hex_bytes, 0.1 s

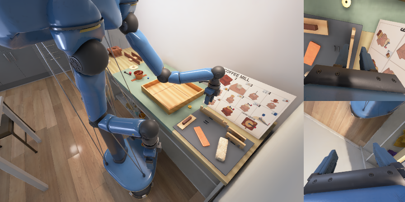R -28 652 318, 0 100 0, 15 0 99, 94. L 358 633 687, 0 100 1, 81 0 59, 31. Base. Camera 753, -3 67 75, 100 4 0

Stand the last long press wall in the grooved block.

8008008008008008000007257E7807800800800AA5800800800
